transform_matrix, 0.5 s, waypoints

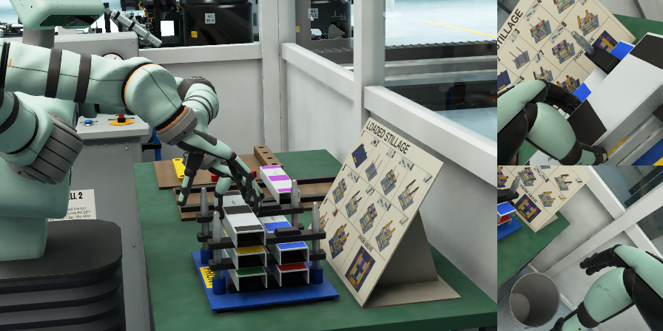R 335 -446 279, -1 0 -100, 100 0 -1, 81, tips 13 -10 103, 18 89 104, 3 90 105. L 416 -118 143, -1 2 -100, -100 -2 1, 53, tips 13 -7 104, 18 -73 105, 3 -73 106. Base. Camera 197 -1641 648, 15 95 -26, 99 -17 -3
right matrix: 0.000 1.000 -0.008 0.335 1.000 0.000 0.003 -0.446 0.003 -0.008 -1.000 0.279; gripper: 0.081; thumb: 0.013 -0.010 0.103; index: 0.018 0.089 0.104; middle: 0.003 0.090 0.105
left matrix: 0.018 -1.000 -0.011 0.416 -1.000 -0.018 0.018 -0.118 -0.018 0.010 -1.000 0.143; gripper: 0.053; thumb: 0.013 -0.007 0.104; index: 0.018 -0.073 0.105; middle: 0.003 -0.073 0.106
base: 0.000 0.000 0.000

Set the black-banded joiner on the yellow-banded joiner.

right matrix: -0.001 1.000 -0.001 0.335 1.000 0.001 0.001 -0.446 0.001 -0.001 -1.000 0.279
left matrix: 0.019 -1.000 -0.009 0.416 -1.000 -0.019 0.016 -0.116 -0.016 0.009 -1.000 0.175; gripper: 0.065; thumb: 0.013 0.000 0.104; index: 0.018 -0.079 0.105; middle: 0.003 -0.078 0.106
